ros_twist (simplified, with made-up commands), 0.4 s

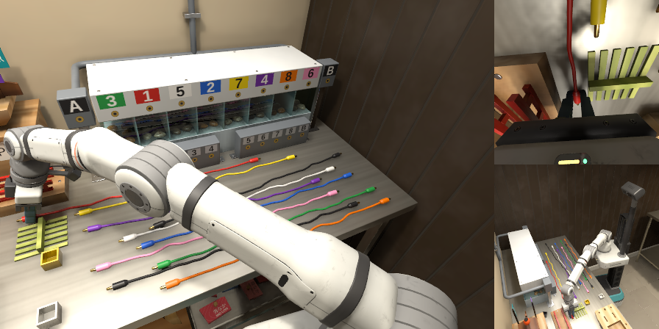R 571 623 16, -6 34 -94, -99 -17 0, 13. Base. Camera -1 259 615, 71 -25 -65, -28 -96 7

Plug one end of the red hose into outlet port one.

twist: {linear: {x: -0.007, y: -0.022, z: 0.039}, angular: {x: 0.00, y: 0.00, z: 0.00}}
gripper: {position: 0.000}
cmd_vel: {linear: {x: 0.000, y: 0.000}, angular: {z: 0.000}}
